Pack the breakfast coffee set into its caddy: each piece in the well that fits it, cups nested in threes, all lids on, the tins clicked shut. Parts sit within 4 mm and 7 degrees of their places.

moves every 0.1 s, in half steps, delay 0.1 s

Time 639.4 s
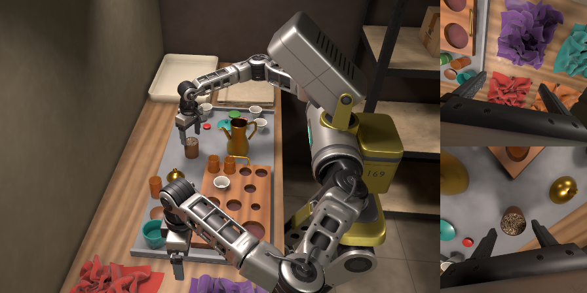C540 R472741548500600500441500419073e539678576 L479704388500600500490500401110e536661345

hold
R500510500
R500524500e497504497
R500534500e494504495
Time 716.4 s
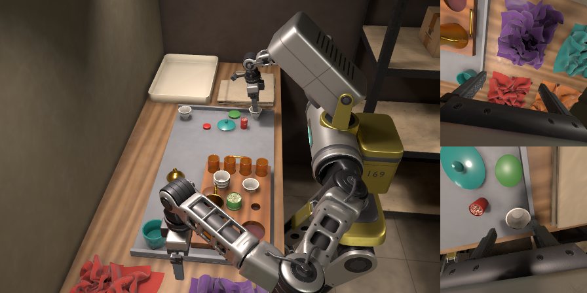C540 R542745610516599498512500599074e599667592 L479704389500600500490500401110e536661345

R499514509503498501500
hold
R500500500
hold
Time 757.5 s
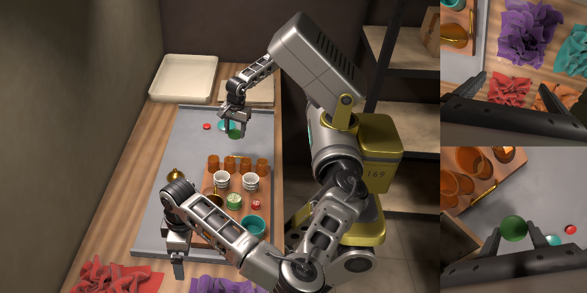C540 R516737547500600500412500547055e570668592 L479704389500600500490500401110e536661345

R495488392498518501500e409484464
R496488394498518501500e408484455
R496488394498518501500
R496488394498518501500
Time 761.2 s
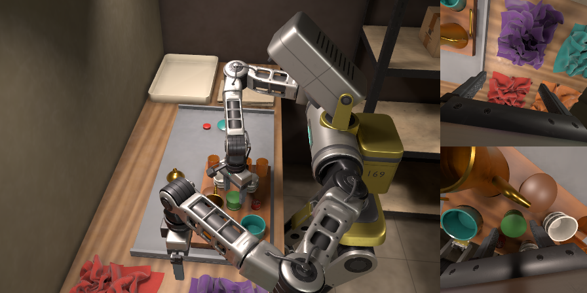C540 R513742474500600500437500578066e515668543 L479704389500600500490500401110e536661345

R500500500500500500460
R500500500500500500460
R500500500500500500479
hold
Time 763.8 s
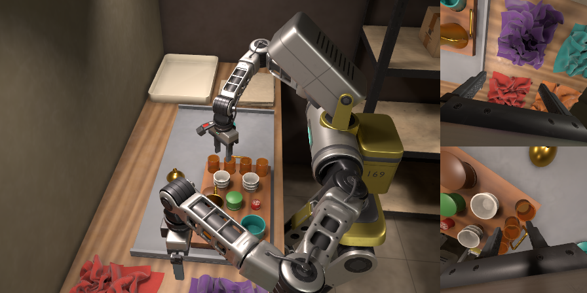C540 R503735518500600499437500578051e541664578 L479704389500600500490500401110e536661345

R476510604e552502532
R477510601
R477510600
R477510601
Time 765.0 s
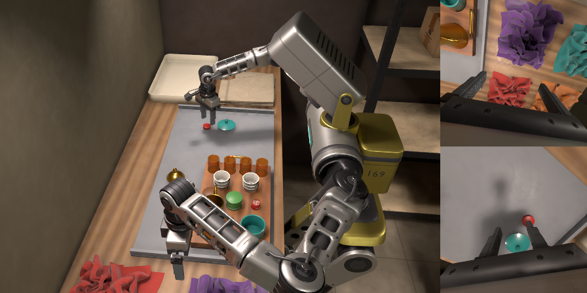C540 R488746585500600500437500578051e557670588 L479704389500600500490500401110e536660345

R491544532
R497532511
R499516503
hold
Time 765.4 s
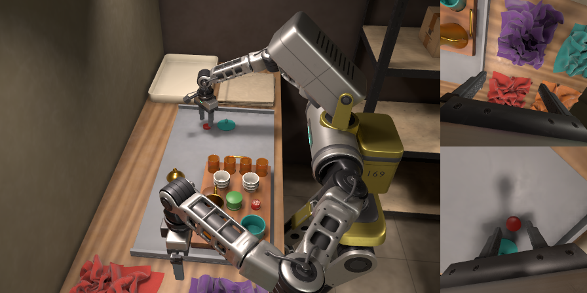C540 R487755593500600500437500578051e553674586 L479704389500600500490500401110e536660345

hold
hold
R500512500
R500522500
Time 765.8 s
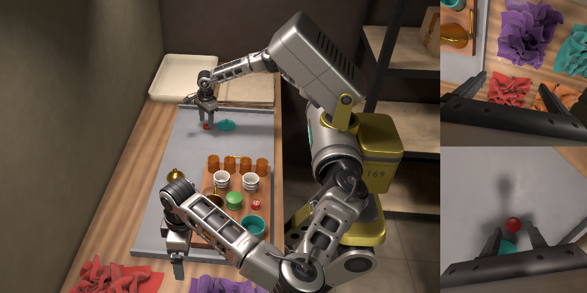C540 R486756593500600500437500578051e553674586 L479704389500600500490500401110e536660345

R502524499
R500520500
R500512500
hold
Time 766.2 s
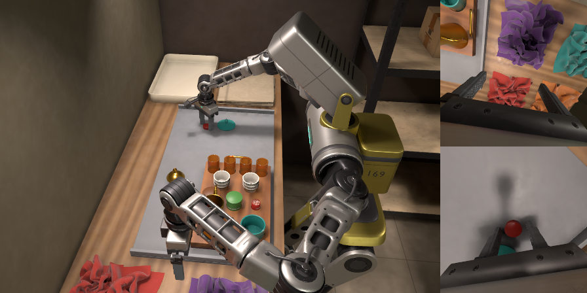C540 R487761593500600500437500578051e552676585 L479704389500600500490500401110e536660345

hold
R500500500500500500474
hold
hold
hold
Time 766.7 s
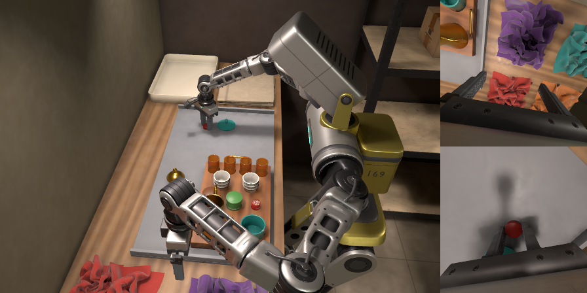C540 R487761593500600500437500578034e552676585 L479704389500600500490500401110e536660345

R501488497
R501470496
R507448483
R517432459
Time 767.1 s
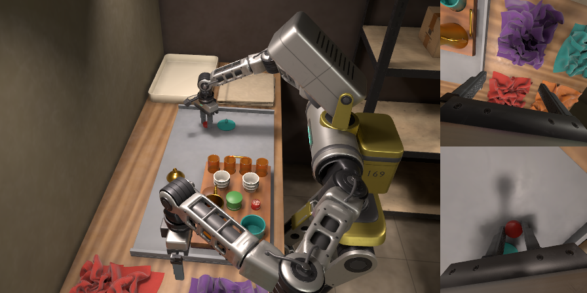C540 R487757592500600500437500578034e553675585 L479704389500600500490500401110e536660345

R524432436
R529444420
R534460409
R537472404e516484503
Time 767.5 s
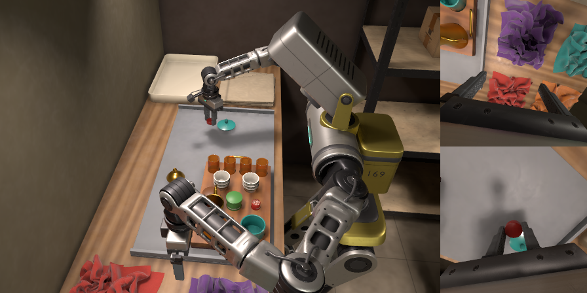C540 R492743577499600501437499578034e560669589 L479704389500600500490500401110e536660345

R536478401
R538484400
R538488400
R538490400
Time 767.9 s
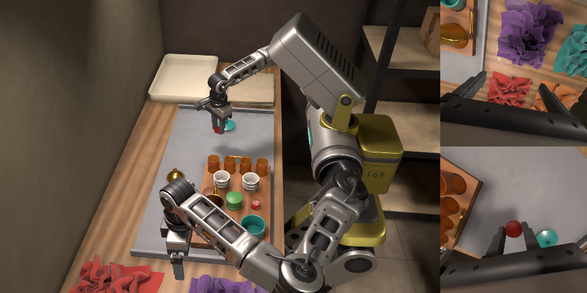C540 R501738555500600501437499578034e562667589 L479704389500600500490500401110e536661345

R537490398
R537488398
R536488401e450486476
R536490401e445484473
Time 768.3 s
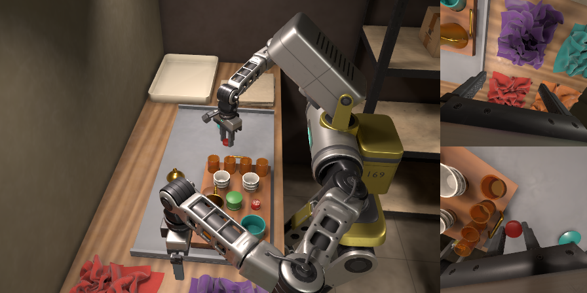C540 R509736533500600500437499578034e556666587 L479704389500600500490500401110e536661345

R538490400e439488465
R538490400e431490455
R538490400e425488442
R538490400
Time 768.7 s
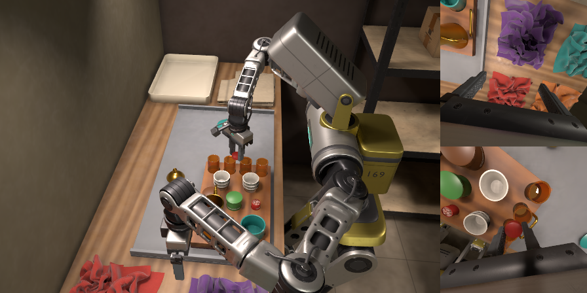C540 R517734511500600501437499578034e542663579 L479704389500600500490500401110e536661345

R538494400
R536498401
R536508401
R536520403e440510397
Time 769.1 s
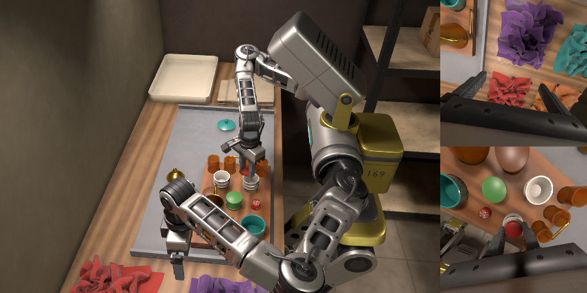C540 R525733488500600501437499578034e525662561 L479704389500600500490500401110e536660345

R530536417
R521552441
R514554464
R506542486
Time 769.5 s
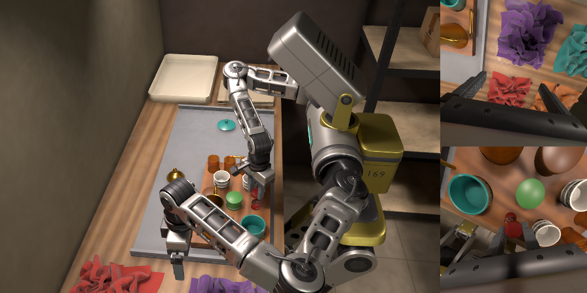C540 R531742472500600500437500578034e515667541 L479704388500600500490500401110e536660345

R499524498
R498510501
R500502500
hold
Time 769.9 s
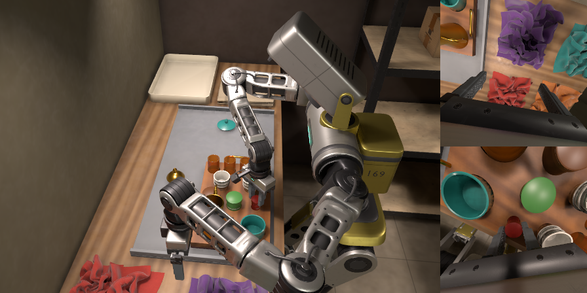C540 R532747471500600500437500578034e514671538 L479704389500600500490500401110e536660345

hold
R500500500
R500502500
R500506500
R500510500
R500512500
R500510500
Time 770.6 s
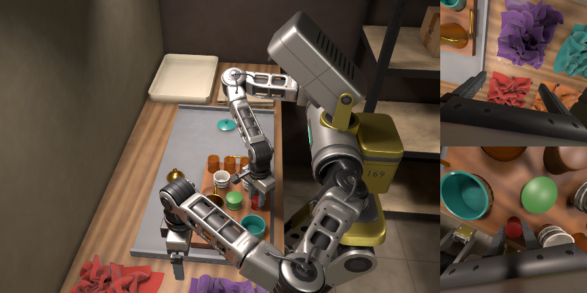C540 R532748471500600500437500578034e514672538 L479704389500600500490500401110e536660345

R500510500
hold
hold
R500500500500500500511
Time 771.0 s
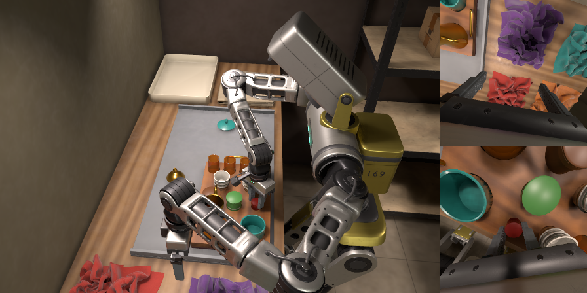C540 R532750471500600500437500578034e514673538 L479704389500600500490500401110e536660345

hold
hold
R500494500
R500486500
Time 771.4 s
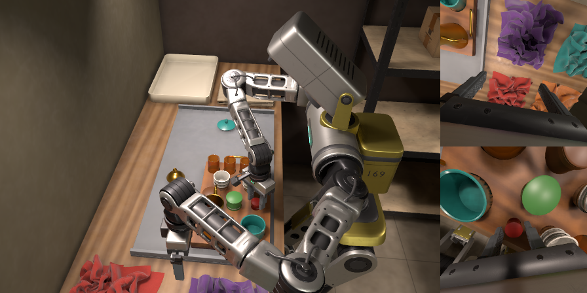C540 R532750471500600500437500578045e514673538 L479704389500600500490500401110e536660345

R500482500
R501484502
R500490500
hold
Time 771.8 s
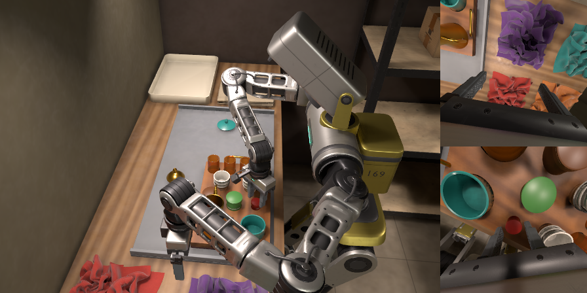C540 R532746472500600500437500578045e514671538 L479704389500600500490500401110e536660345

R500500500
R500500500500500500464
hold
hold
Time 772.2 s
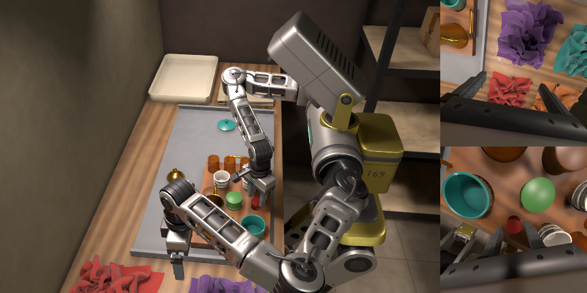C540 R532746471500600500437500578040e514671538 L479704389500600500490500401110e536660345

hold
hold
R500506500
R500514500
R500520500
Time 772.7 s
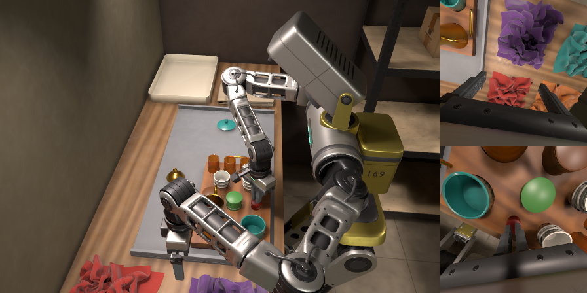C540 R532746471500600500437500578008e514671538 L479704389500600500490500401110e536660345

R500520500
R501522502
hold
hold
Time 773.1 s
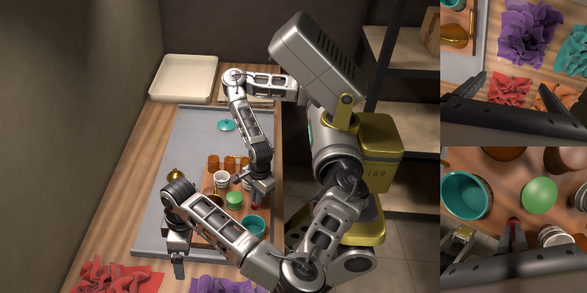C540 R532748471499600500437500578008e514672538 L479704389500600500490500401110e536660345

hold
R501506502
R501492502e499486503
R500474506
R498458515
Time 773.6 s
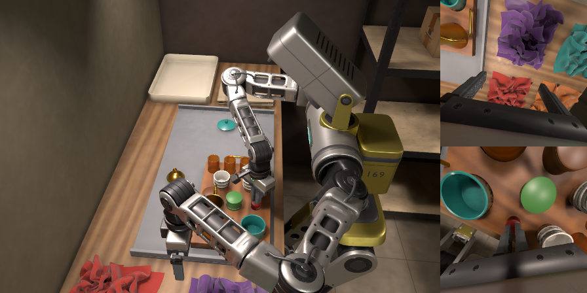C540 R532746472500600500437500578008e514671538 L479704388500600500490500401110e536661345

R490452543
R485452572500500500524
R483464591
R482480602
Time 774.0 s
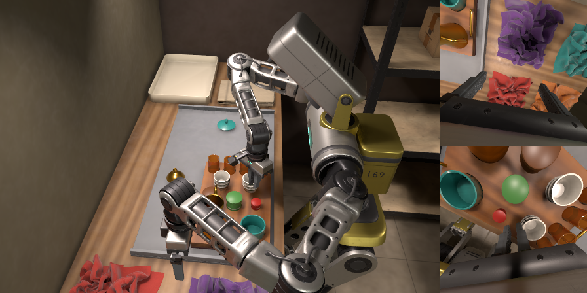C540 R529736483500600500437500578028e518664550 L479704389500600500490500401110e536661345

R481492605
R481500605e587496596
R480504603e592500584
R480506603e594506571
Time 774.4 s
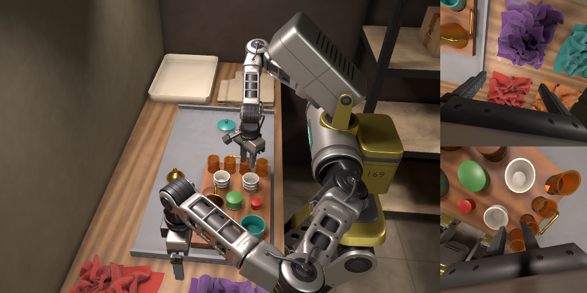C540 R525735506500600499437500578032e536662573 L479704389500600500490500401110e536661345

R479508605
R479508605
R481508605
R481508605
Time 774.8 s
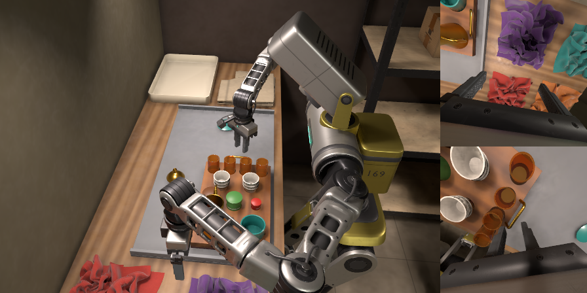C540 R521736530500600499437500578032e557665587 L479704389500600500490500401110e536660345

R481508605
R480508603
R480508603
R478508603
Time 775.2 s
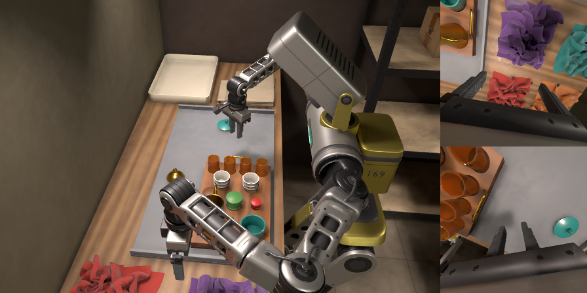C540 R516738553500600499437500578032e574668592 L479704389500600500490500401110e536660345

R478508603
R480510603
R480516603
R481520600
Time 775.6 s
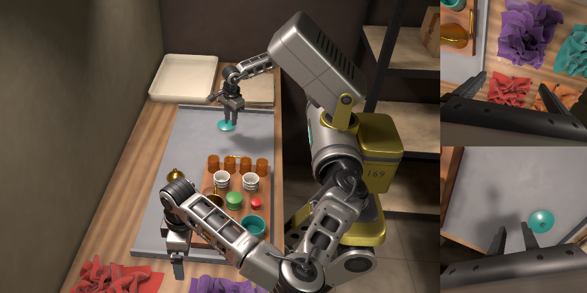C540 R512740576500600499437500578032e580670593 L479704389500600500490500401110e536660345

R482524590
R485528572
R491530545e480496498 Le502500499
R496526520
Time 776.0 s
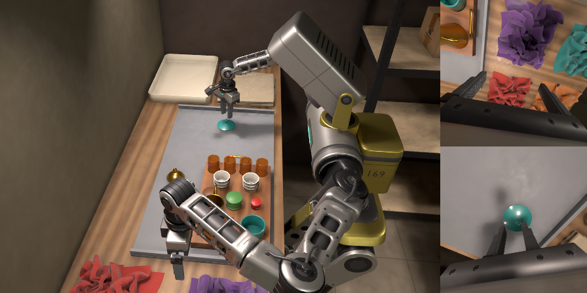C540 R509746594500600499437501578032e578670593 L479704389500600500490500401110e536660345

R496512508
hold
hold
hold
R500518500
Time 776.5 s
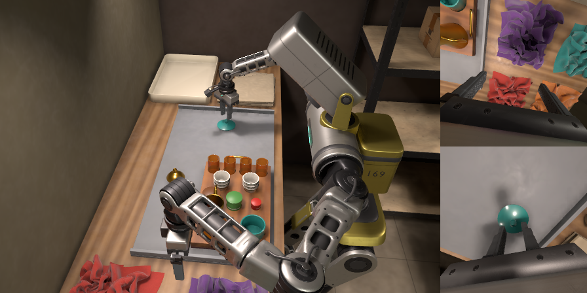C540 R508748596500600500437500578032e576670593 L479704389500600500490500401110e536660345

R500536500
R502538499
R500530500
R500516500
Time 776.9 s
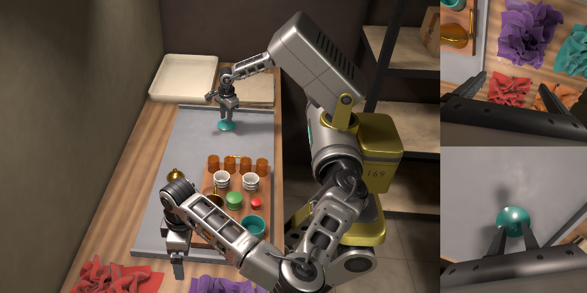C540 R508754596500600500437500578032e574671592 L479704389500600500490500401110e536660345

hold
R502500499
R502500499500500500476
hold
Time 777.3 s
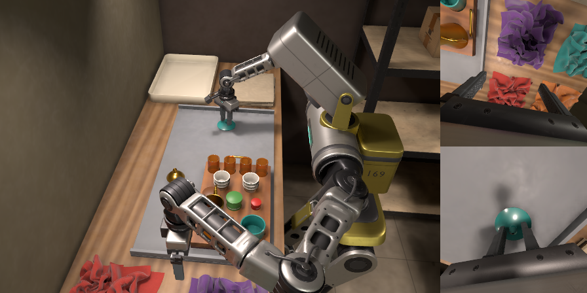C540 R508756596500600500437500578032e574671592 L479704389500600500490500401110e536660345

hold
hold
R500490500
R499472498
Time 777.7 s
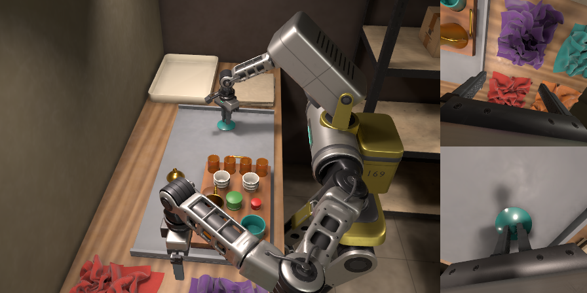C540 R508756596500600500437500578015e574671592 L479704389500600500490500401110e536660345

R500446485
R504424467
R508422445
R510436424
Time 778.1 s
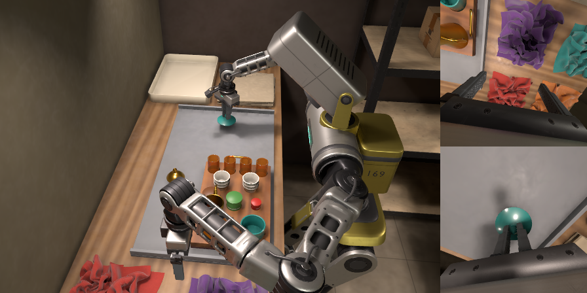C540 R509745592500600500437500578015e578670593 L479704389500600500490500401110e536660345

R511452408
R511466402
R512478400
R513486395
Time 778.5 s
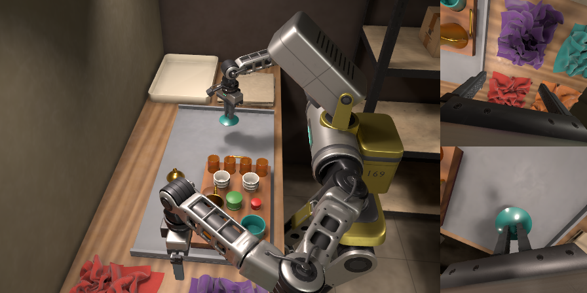C540 R511734573500600501437499578015e580669593 L479704389500600500490500401110e536660345

R513490395e462484493
R513494395e451480490
R513494395
R513494395
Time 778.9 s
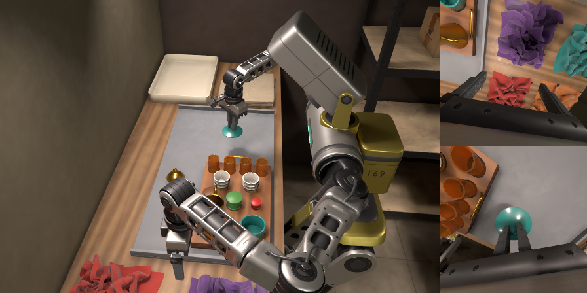C540 R514732550500600500437499578015e571666592 L479704389500600500490500401110e536660345

R513494395
R513494395
R514496397e412480454
R514496397e412476448
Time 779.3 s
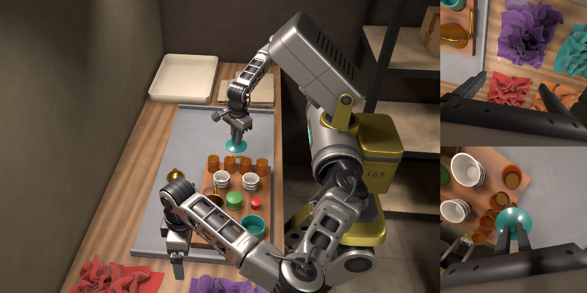C540 R517730527500600500437500578015e555663586 L479704389500600500490500401110e536661345

R513494395e411480436
R513492395e413484425
R513494395
R513494395
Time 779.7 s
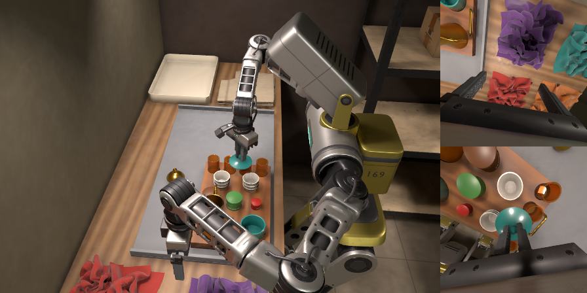C540 R520729503500600500437500578015e535658572 L479704389500600500490500401110e536661345

R513494395
R514494397
R514498397
R513500395e461498391
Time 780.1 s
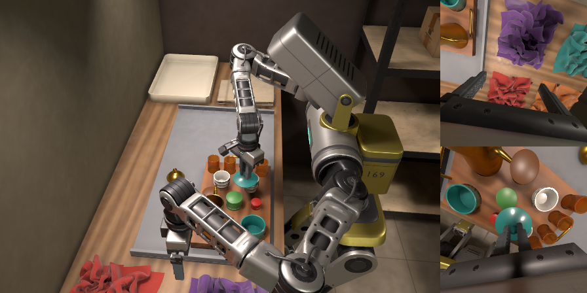C540 R523728480500600500437500578015e520657550 L479704389500600500490500401110e536661345

R513506395e470500392
R514512397
R513526408
R509540428
